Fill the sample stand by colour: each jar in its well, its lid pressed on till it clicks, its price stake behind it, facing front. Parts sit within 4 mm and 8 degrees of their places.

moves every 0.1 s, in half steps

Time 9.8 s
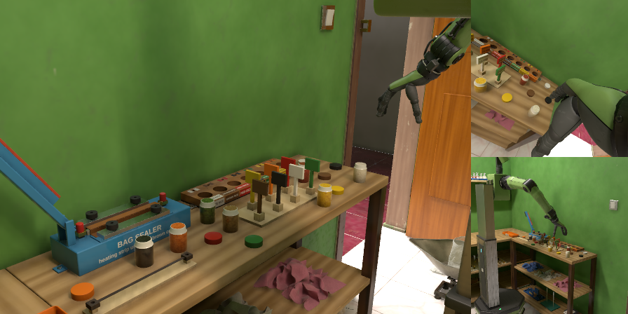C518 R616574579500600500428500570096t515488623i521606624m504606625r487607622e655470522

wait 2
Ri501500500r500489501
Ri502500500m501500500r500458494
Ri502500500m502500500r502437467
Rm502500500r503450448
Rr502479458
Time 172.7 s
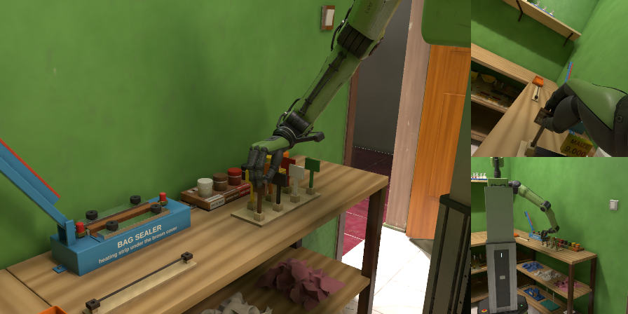C518 R515605521476586455433452443006t515537624i523559626m506557626r490540563e573516538

R500484500496494501500
R498474500494490501500t500507498i500497499r500501498
R498470500493488503500
R491474492491490505500
R478478476491494507500r500501498
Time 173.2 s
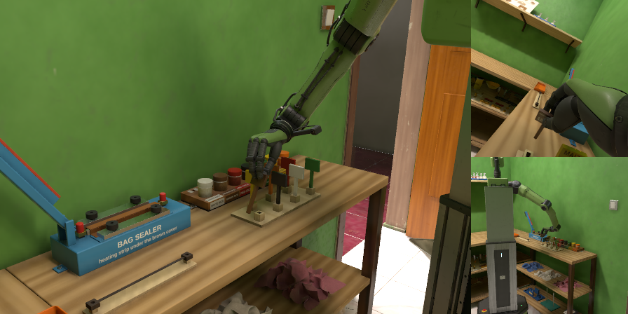C518 R514599521478584450438448441005t515537624i524558625m506556625r490541560e570514540

R461484455489498506500
R445488434488502508500
R434492422488506508500
R431494415491510507500
R432494413493512507500
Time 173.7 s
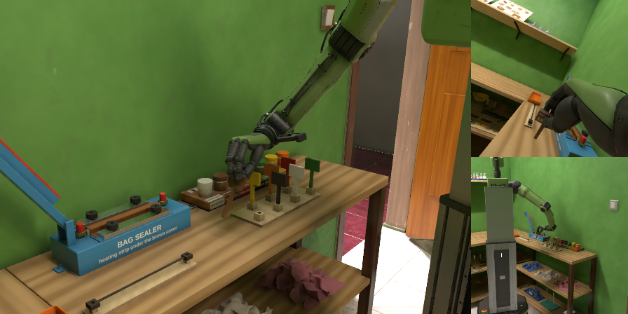C518 R501596506472577442441438447005t515537624i524558625m506556625r490542558e568519537

R434492413495512507500
R436490414494514509500
R438486414492514509500
R438484414492516509500
R438482414494516509500
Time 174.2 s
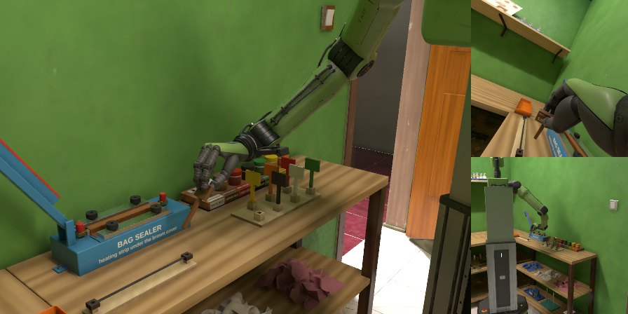C518 R481592481458570442440431460005t515537624i524558625m506556625r490542558e567528529

R438480412495518507500
R440476411495518507500
R440476411495520507500
R440476411494520509500
R442474413494518509500
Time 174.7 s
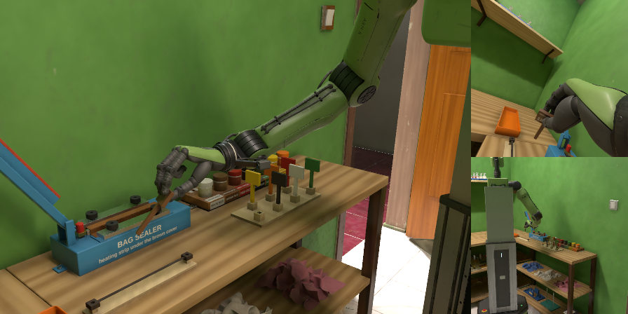C518 R465586457444563447440425474005t515537624i524558625m506556625r490542558e565542514

R442474415497518508500
R450478426497514504500
R463482443497510504500
R478488466
R492494486500502500500
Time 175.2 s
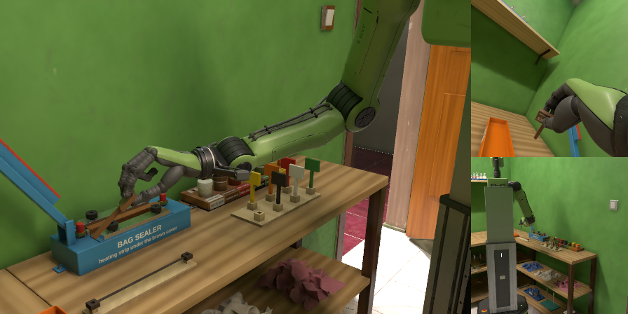C518 R453580441435560452441421482005t515537624i524558625m506556625r490542558e561551497

hold
R502500502
hold
hold
hold
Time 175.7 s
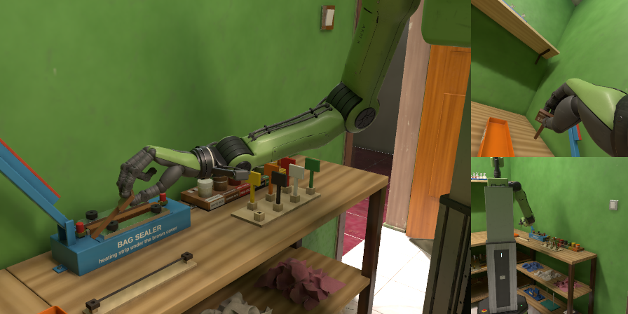C518 R453580440436560452440422482005t515537624i524558625m506556625r490542558e561551497

R500502500
hold
hold
hold
B500500498
Ri499497499m500498499 B500500491
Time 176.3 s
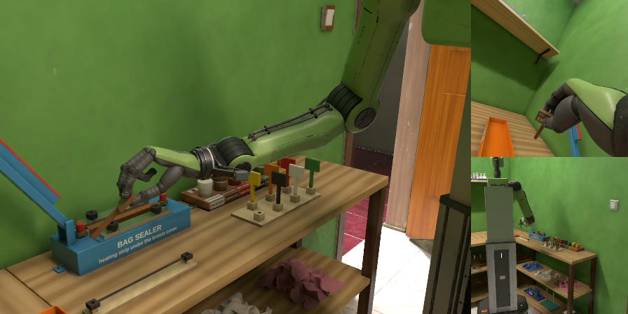C518 R453581441435560453440422483005t515537624i524558625m506556625r490542558e561551497

B500500481
B500500470
R500500502 B500500461
B500500453
R500498502 B500500445
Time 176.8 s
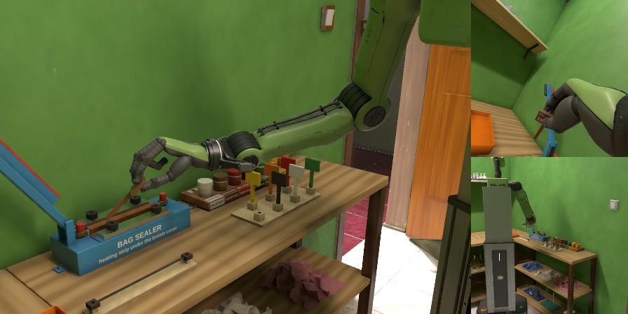C518 R455581461430560462438422491005t515537624i523558625m507557625r490542558e568551501

B500500437
R502500502 B500500430
B500500425
B500500422
B500500419
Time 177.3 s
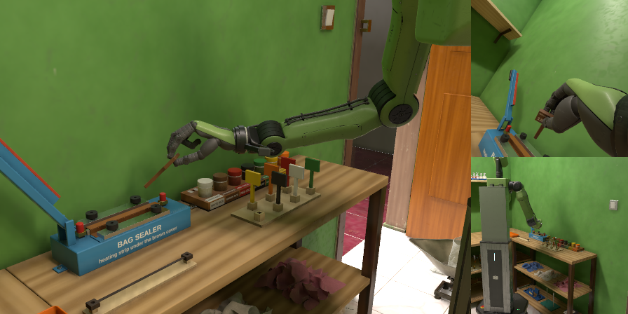C518 R465581496423560479438422505005t515537624i523558625m507557625r490542558e587551509

B500500417
B500500417
B500500418
B500500420
B500500423
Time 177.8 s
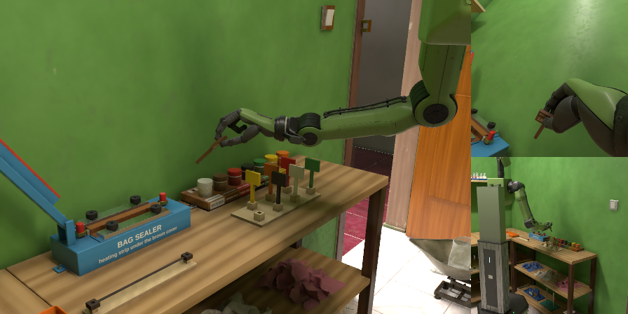C518 R490581534420560503442422524005t515537624i523558625m507557625r490542558e610551510

B500500429
B500500435
B500500442
B500500449
B500500457
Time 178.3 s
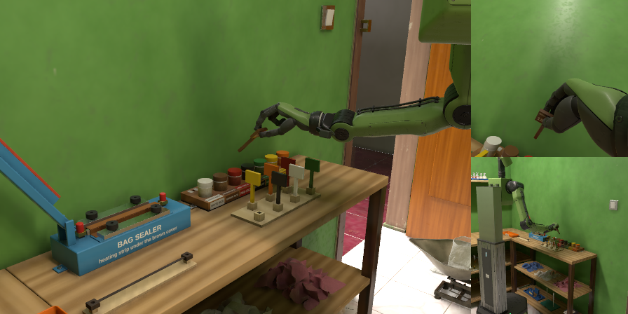C518 R518581559423560523450422537005t515537624i523558625m507557625r490542558e627551507

B500500466
R496500497 B500500477
B500500487
hold
hold
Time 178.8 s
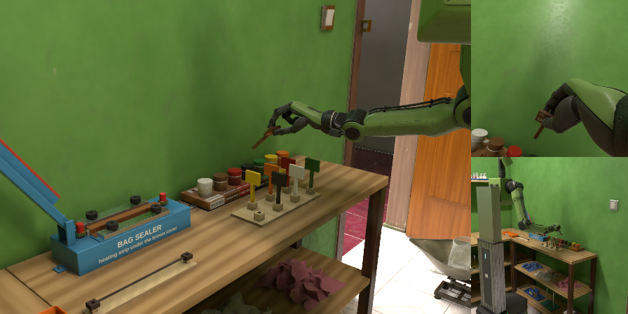C518 R526581564425560528453422540005t515537624i523558625m507557625r490542558e632551505

R498500500
hold
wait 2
R500508500e500508500
R500522500e500522500
R500538500e500536500
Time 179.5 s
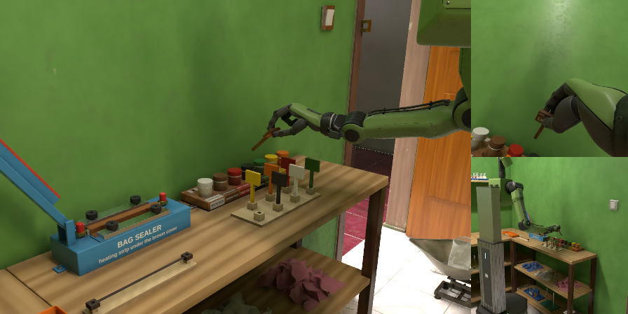C518 R526583564425560528453422540005t515537624i523558625m507557625r490542558e632553505

R500542500e500544500
R498538500e500540500
R498524500e500528500
hold
hold
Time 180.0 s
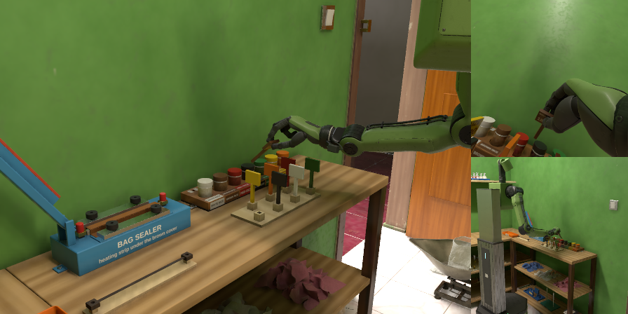C518 R525591564425560527453422540005t515537624i523558625m507557625r490542558e632561505

hold
hold
R478496500497506495500
R453490502494510489500t501509497i499495498m499496499
R425484501491514482500t501511496i499494498m499495498r500501499
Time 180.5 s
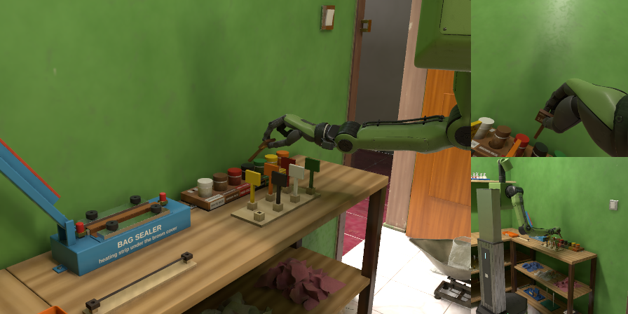C518 R521590564428563529451424544004t515538624i523558625m506557625r490542558e628562504

R408484502488516476500r500501498
R394486502485514471500m500495498
R388492501481510468500
R389504497481504468500
R397512494481498468500
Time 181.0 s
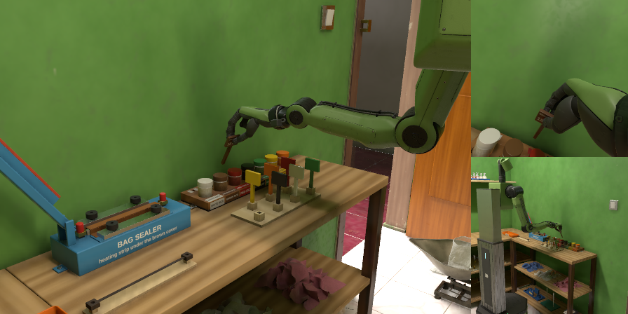C518 R495588565449583525440446558004t515538624i523557625m506556625r490543556e597564502

R424514491482498475500
R455512490487498483500
R481508491493498493500
hold
R502500498500500500500
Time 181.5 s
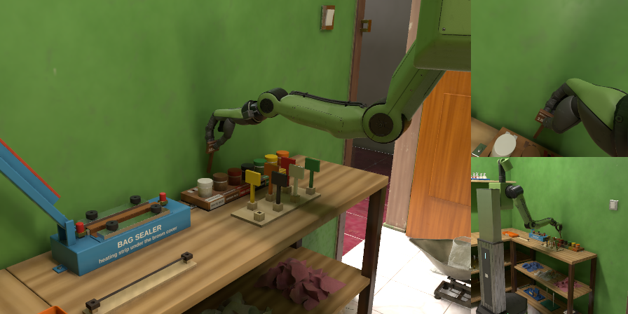C518 R483591563461591515432460562004t515538624i523557625m506556625r490543556e583559504

hold
R500502500
R498508500500498498500
R498514500503496494500
R498516498503496494500
